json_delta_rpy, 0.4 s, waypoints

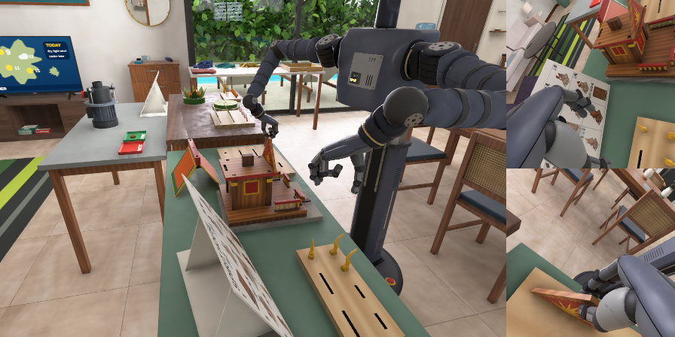R 196 -460 98, -1 0 -100, -96 27 1, 5, tips 15 35 125, 24 54 126, 7 55 125, -10 40 66, -21 39 59. L 551 320 301, 0 0 -100, -45 89 0, 68, tips 15 -5 125, 24 -88 125, 6 -88 125, -10 -40 66, -22 -39 59. Base. Camera 1028 725 632, -47 -76 -44, -85 52 1

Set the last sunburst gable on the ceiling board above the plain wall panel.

{"right": {"position": {"x": 0.1, "y": -0.1, "z": 7.3}, "grip": 0.00, "thumb": {"thumb_x": 2.5, "thumb_y": 24.0, "thumb_z": -8.5}, "index": {"index_x": -3.0, "index_y": -12.3, "index_z": -4.4}, "middle": {"middle_x": -1.1, "middle_y": -8.6, "middle_z": -5.2}, "ring": {"ring_x": 0.0, "ring_y": 0.0, "ring_z": -5.0}, "little": {"little_x": 1.0, "little_y": 0.0, "little_z": -3.3}}, "left": {"thumb": {"thumb_x": 0.1, "thumb_y": -0.1, "thumb_z": 0.0}, "index": {"index_x": 0.1, "index_y": -0.7, "index_z": 0.1}, "middle": {"middle_x": 0.0, "middle_y": 0.2, "middle_z": 0.0}, "little": {"little_x": 0.9, "little_y": -0.1, "little_z": -0.3}}, "base": {"forward": -0.1, "left": 0.0, "turn_left": 0.0}}
